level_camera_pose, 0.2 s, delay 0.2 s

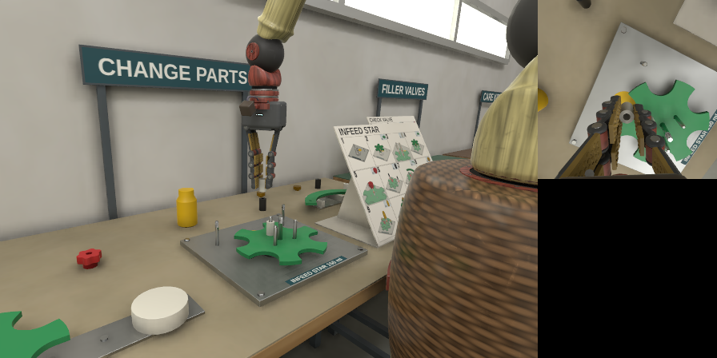R -10 177 734, 0 100 1, 93 0 -37, 15. Base. Camera 1140, 1 23 97, 100 -2 0
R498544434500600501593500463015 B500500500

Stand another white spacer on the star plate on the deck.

R503545408499600500594501465009
